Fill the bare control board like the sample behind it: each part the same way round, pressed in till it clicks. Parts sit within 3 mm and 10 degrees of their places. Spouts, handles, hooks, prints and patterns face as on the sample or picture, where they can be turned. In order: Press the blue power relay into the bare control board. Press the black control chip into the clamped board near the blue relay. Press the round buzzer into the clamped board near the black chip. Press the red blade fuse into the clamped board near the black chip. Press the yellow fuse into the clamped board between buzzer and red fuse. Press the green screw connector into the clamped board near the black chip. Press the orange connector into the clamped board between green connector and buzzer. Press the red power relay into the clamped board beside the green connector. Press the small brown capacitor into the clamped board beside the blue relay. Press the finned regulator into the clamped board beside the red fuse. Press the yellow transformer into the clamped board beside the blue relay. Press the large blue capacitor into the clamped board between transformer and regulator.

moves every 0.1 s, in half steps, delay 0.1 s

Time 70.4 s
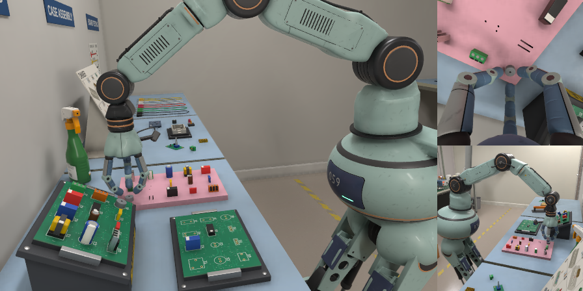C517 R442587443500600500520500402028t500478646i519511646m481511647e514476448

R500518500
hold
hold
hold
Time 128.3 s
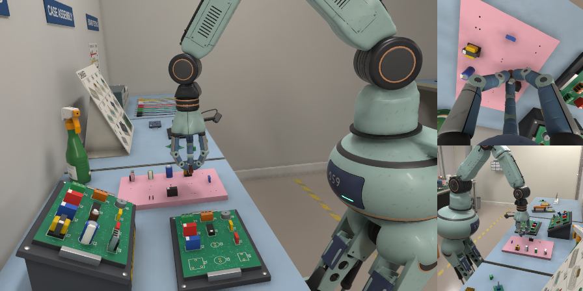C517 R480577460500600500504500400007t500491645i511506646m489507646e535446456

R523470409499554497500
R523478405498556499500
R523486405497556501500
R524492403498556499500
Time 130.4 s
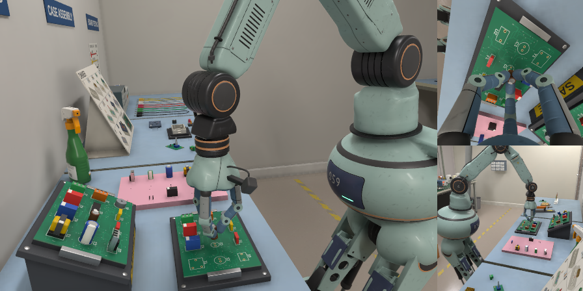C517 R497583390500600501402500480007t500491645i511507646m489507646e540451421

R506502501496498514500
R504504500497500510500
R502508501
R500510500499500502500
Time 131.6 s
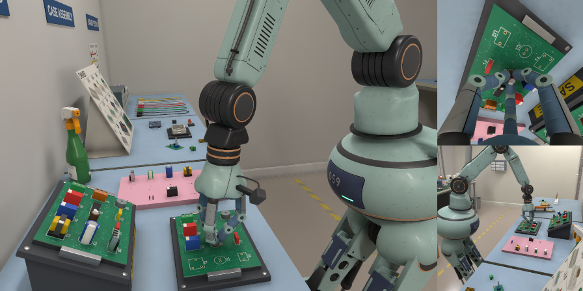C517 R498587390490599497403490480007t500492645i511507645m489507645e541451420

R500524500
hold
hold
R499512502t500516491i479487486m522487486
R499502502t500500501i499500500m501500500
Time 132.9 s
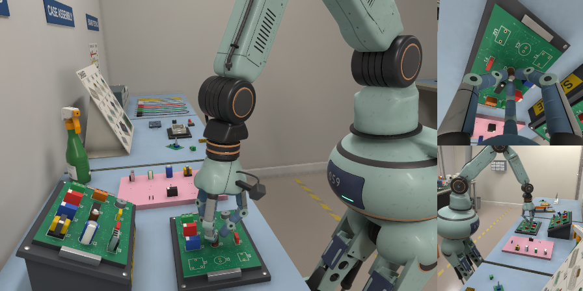C517 R497585391490599498403490480016t500487645i514509645m485510645e542450421

R462462550501500498500t500497501i501501501
R449466568t500497501m498500501
R440474579501500498500
R436480583502500497500i501500500m499500500
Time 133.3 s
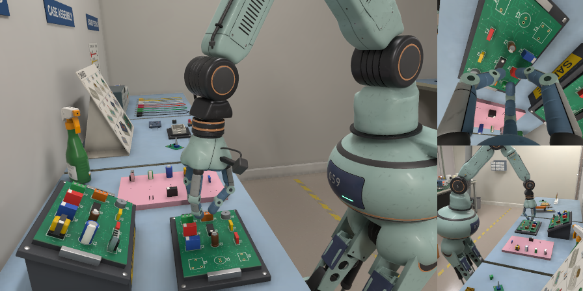C517 R490577401491600498402491480020t500482646i516509646m484510646e542446429

R436488583502500497500
R436494586502500497500
R436498586
R435500585501500498500
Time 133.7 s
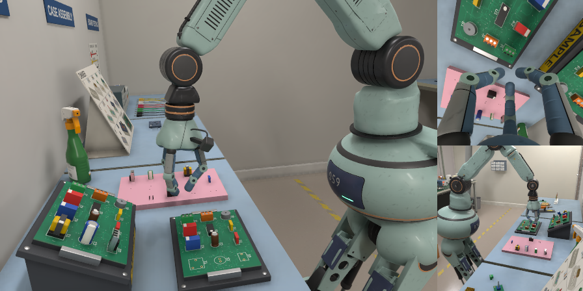C517 R476573419494600498402494480022t500481646i516510646m483509646e537447438

R435502585501500498500
R436504586501502498500
R436506586502502497500
R436508583
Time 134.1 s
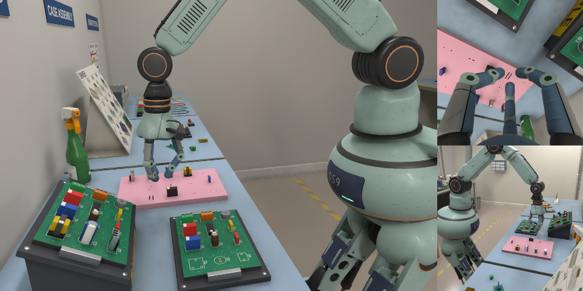C517 R462574438496600498402496480022t500481646i516510646m483509646e529453447

R436512583503500499500
R436514583503500499500
R437516581501500498500
R441518577501500498500
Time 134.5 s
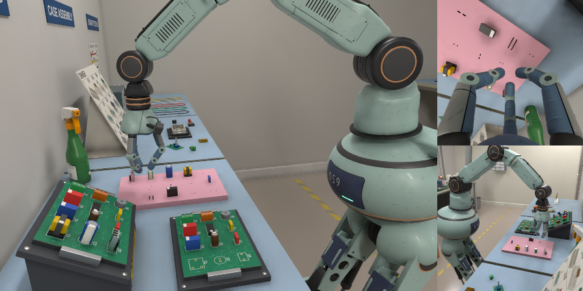C517 R448576457498600500402498480022t500481646i516509646m483509646e521464455

R450520566
R462520550503500499500
R475520532
R486518520
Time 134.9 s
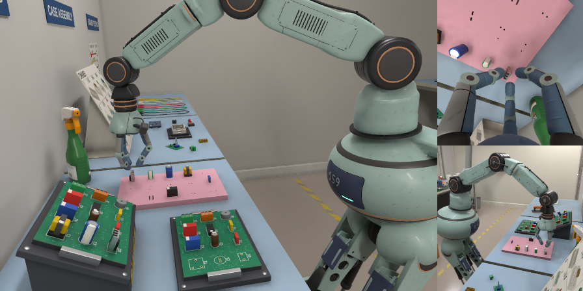C517 R437580471500600500402500480022t500481646i516509646m483509646e514477463

R495510509500500500500
hold
R500500500
hold
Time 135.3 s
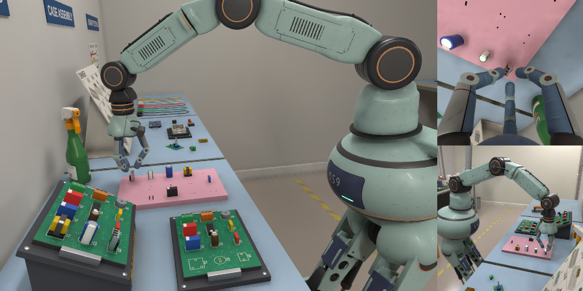C517 R435582474500600500402500480022t500481646i516509646m483509646e512481464

R500502500t500497500i503502500m497502500
R500512500
R500522500t500497500
R500524500
R498522499
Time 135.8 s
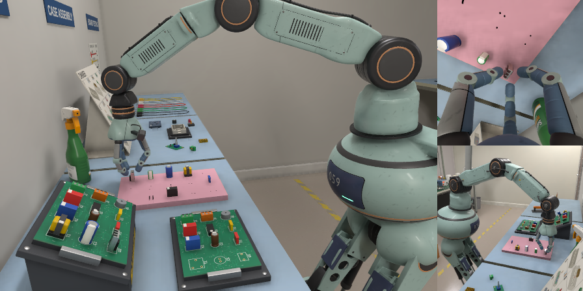C517 R435586474501600501402501480028t500478646i519511646m481511646e512482464

hold
R500504500
hold
hold
Rt500505500i496498500m504498500
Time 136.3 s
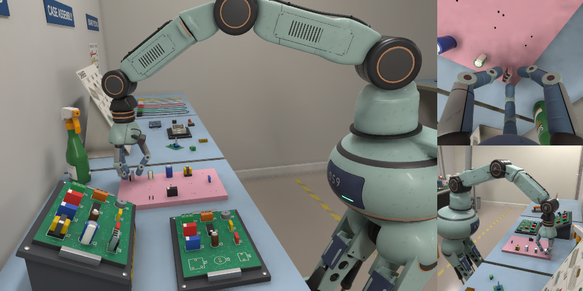C517 R435588474500600501402500480029t500478646i519511646m480511646e511484464

hold
Rt500505500i496498500m504498500
Rt500505500i496497500m504498500
Rt500505500i496497500m504498500
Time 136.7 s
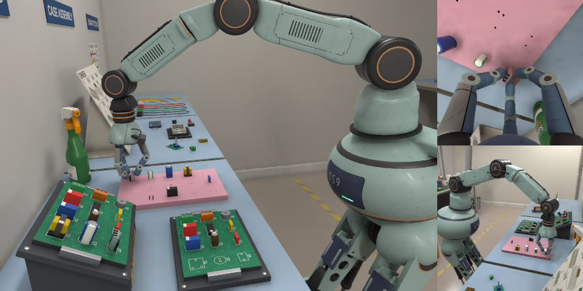C517 R435588474500600501402500480020t500483646i516509646m484509647e511484464

Rt500505500i496497500m504497500
Rt500505500i496498500m504497500
Rt500506497i493496496m507496496
Rt500519489i477487484m523487484
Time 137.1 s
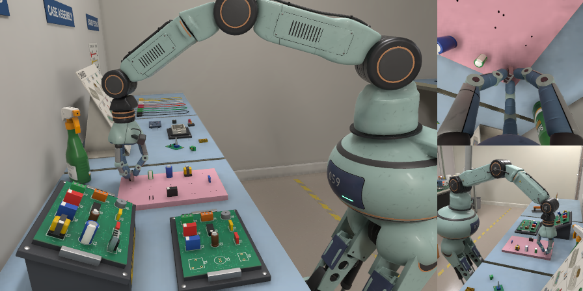C517 R435588474500600501402500480013t500487647i513508647m487508647e511484464

Rt500529479i465479468m535480468
Rt500532476i464478464m535478465
R501492498t500532476i468478467m531478468
R502480497t500531477i468477467m531477468
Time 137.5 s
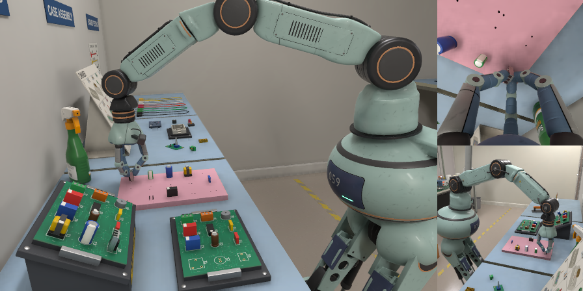C517 R435588474500600501402501480005t500489645i507507644m493507644e511484464

R508466491500490500500
R515458481500478500500i469476467
R530454464501464498500
R542452448501452498500
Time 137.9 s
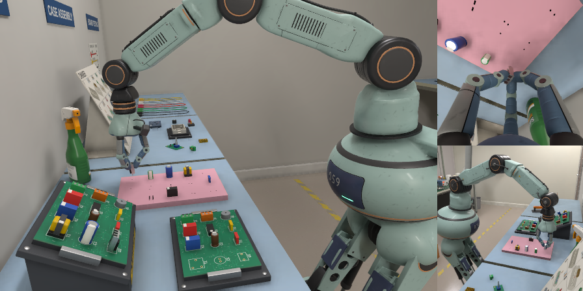C517 R438580471500600501405500469004t500489645i507507644m493507644e513478463

R550458437499440497500
R555466433499432497500
R557474429499430497500m530476468
R558478427499428497500
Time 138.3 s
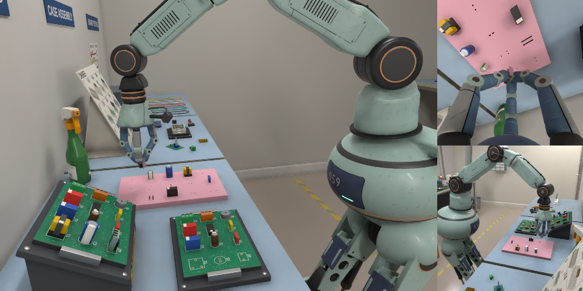C517 R449572457501600501429501430004t500489645i507507644m493507644e521463456

R559482426499426497500i470475468
R559486426499428497500
R559490426499430497500
R559494426498428496500t500531476m529476469
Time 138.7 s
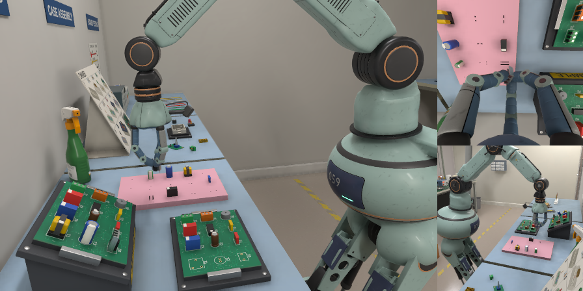C517 R462568440502600502477502403004t500489645i507507644m493507644e529453448

R558496427498428496500
R559498426498428496500
R560500424498428496500
R560502424497428498500
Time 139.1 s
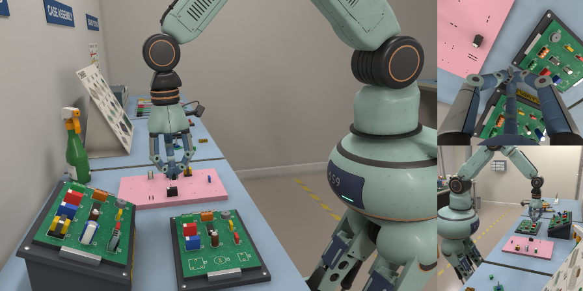C517 R475567424503600502531501405004t500489645i507507644m493507644e536448441

R559506426497428498500t500532476i471475469m528475470
R559508426497428498500
R559510426498428496500
R559512426498428496500
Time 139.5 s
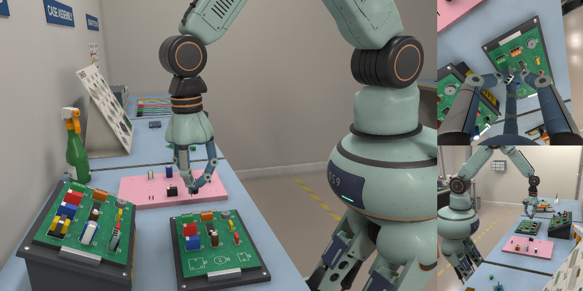C517 R488569408504600502576498435004t500489645i507507644m493507644e541445434

R558516427495430497500
R558520427495430497500
R554526430497434498500i472474470m527475471
R551530435497440498500
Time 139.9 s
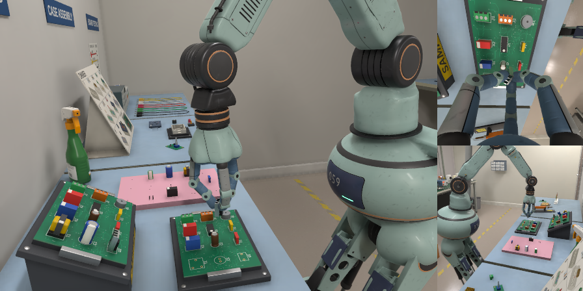C517 R501572391505600502598495483004t500489645i507507644m493507644e545445425

R542534448497452498500
R530534464497464498500
R516530480498478499500
R508524491498490499500
